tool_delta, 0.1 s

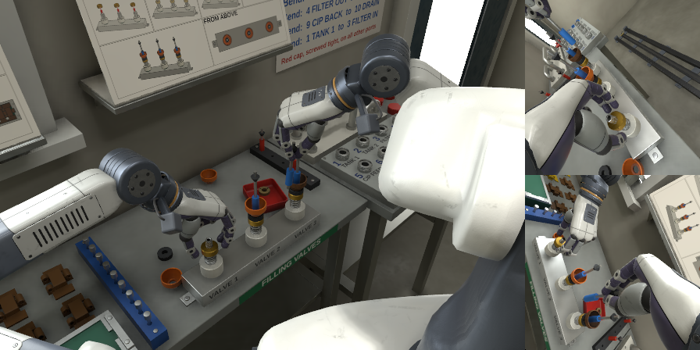R 57 431 627, -7 97 24, -99 -11 13, 0, tips 15 41 124, 24 51 125, 6 53 125, -10 42 60, -21 40 54. L -99 576 537, 0 100 0, -84 0 -54, 41, tips 15 -19 124, 24 -75 125, 6 -75 125, -10 -40 63, -22 -39 56. Base. Camera 1484, 0 61 79, 100 0 0

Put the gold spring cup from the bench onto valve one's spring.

Rt501504499i499498499m500498499r500500499l500500500 L500500500500500500501t500501500i500500500m500499500r500500503l501500503 B500500500
